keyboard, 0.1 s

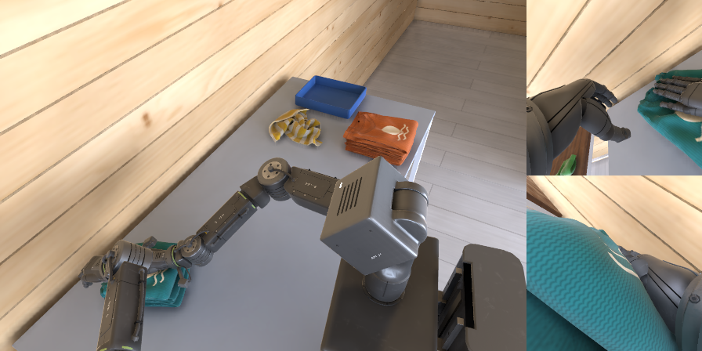R -391 942 601, -50 87 1, -87 -50 3, 25, tips 47 87 63, 23 120 82, 3 129 86, -15 122 82, -33 102 73. L -409 779 490, -16 98 6, 92 17 -35, 50, tips 13 -8 105, 18 -70 105, 3 -71 105, -11 -71 102, -22 -70 93. Base. Camera 981, -3 68 73, 100 5 0

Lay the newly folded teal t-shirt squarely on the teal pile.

R> little 0 -1 1
